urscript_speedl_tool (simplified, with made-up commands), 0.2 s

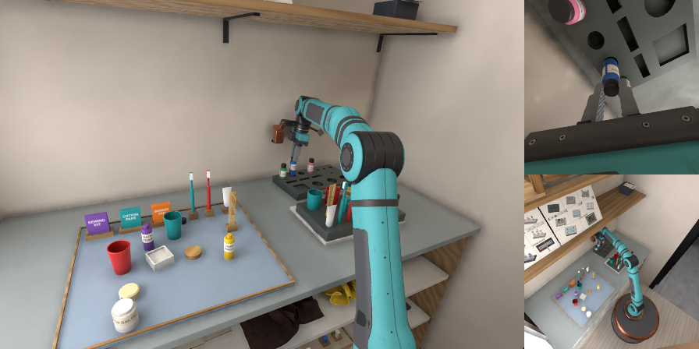R 165 439 1142, -14 99 -3, 21 0 -98, 22. Camera 557, 2 42 91, 100 -5 0

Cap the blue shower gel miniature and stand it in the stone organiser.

speedl(in_tool([0.004, -0.001, 0.022, 0.00, 0.00, 0.00]), a=5)
rq_move(255)
